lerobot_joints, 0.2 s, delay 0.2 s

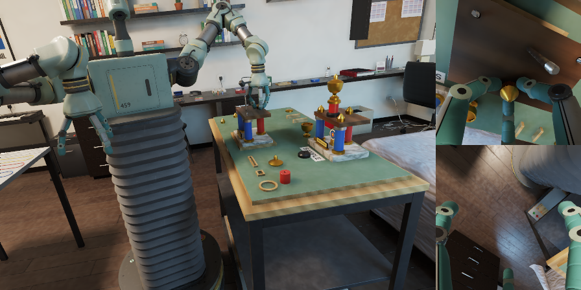R joints 96 38 -74 130 -119 127 139, 354 -147 233, 0 0 -100, 0 100 0, 142, tips 0 -82 147, 71 41 147, -71 41 147. L joints 40 142 -74 135 -89 60 -165, 92 524 178, 0 0 -100, -77 -64 0, 27, tips 0 22 147, 17 -10 146, -20 -11 147. Torso joints 384. Base. Camera 1116 -33 463, -88 29 -37, 35 93 -10
{"right_j1.pos": 95.7, "right_j2.pos": 38.2, "right_j3.pos": -74.3, "right_j4.pos": 130.0, "right_j5.pos": -119.0, "right_j6.pos": 126.9, "right_j7.pos": 139.1, "right_grip.pos": 100, "right_thumb_x.pos": 0.0, "right_thumb_y.pos": -81.8, "right_thumb_z.pos": 146.7, "right_index_x.pos": 70.7, "right_index_y.pos": 40.8, "right_index_z.pos": 146.7, "right_middle_x.pos": -70.7, "right_middle_y.pos": 40.8, "right_middle_z.pos": 146.7, "left_j1.pos": 39.6, "left_j2.pos": 142.3, "left_j3.pos": -74.0, "left_j4.pos": 134.7, "left_j5.pos": -88.5, "left_j6.pos": 59.9, "left_j7.pos": -164.6, "left_grip.pos": 19, "left_thumb_x.pos": 0.0, "left_thumb_y.pos": 21.8, "left_thumb_z.pos": 146.8, "left_index_x.pos": 17.3, "left_index_y.pos": -9.5, "left_index_z.pos": 146.3, "left_middle_x.pos": -19.9, "left_middle_y.pos": -11.4, "left_middle_z.pos": 146.6, "t1.pos": 383.8, "forward.pos": 0.0, "left.pos": 0.0, "turn_left.pos": 0.0}

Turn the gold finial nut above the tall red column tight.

{"right_j1.pos": 95.7, "right_j2.pos": 38.3, "right_j3.pos": -74.2, "right_j4.pos": 130.1, "right_j5.pos": -118.9, "right_j6.pos": 126.9, "right_j7.pos": 139.2, "right_grip.pos": 100, "right_thumb_x.pos": 0.0, "right_thumb_y.pos": -81.8, "right_thumb_z.pos": 146.7, "right_index_x.pos": 70.7, "right_index_y.pos": 40.8, "right_index_z.pos": 146.8, "right_middle_x.pos": -70.7, "right_middle_y.pos": 40.8, "right_middle_z.pos": 146.8, "left_j1.pos": 40.4, "left_j2.pos": 144.5, "left_j3.pos": -72.2, "left_j4.pos": 134.1, "left_j5.pos": -85.7, "left_j6.pos": 62.4, "left_j7.pos": -167.9, "left_grip.pos": 21, "left_thumb_x.pos": 0.0, "left_thumb_y.pos": 23.4, "left_thumb_z.pos": 146.7, "left_index_x.pos": 19.6, "left_index_y.pos": -11.9, "left_index_z.pos": 146.3, "left_middle_x.pos": -20.0, "left_middle_y.pos": -12.0, "left_middle_z.pos": 146.3, "t1.pos": 383.8, "forward.pos": -0.2, "left.pos": -0.1, "turn_left.pos": 0.0}
